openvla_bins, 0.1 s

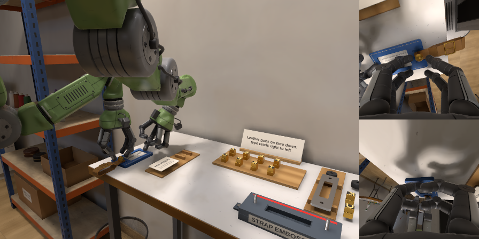R -119 99 827, -53 85 0, 58 36 -73, 0, tips 0 0 147, 18 11 109, -18 11 108, -18 -11 109. L -200 109 756, 1 96 27, -81 17 -56, 25, tips 19 20 146, 18 -20 146, -18 -20 147, -18 20 146. Base. Camera 336, -1 -96 -27

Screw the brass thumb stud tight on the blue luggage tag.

128 128 128 128 128 128 0 129 129 128 128 128 128 128 128 128 128 128 128 127 128 126 128 101 120 51 128 128 128 128 128 128 128 128 128 128 128 128 128 128 128
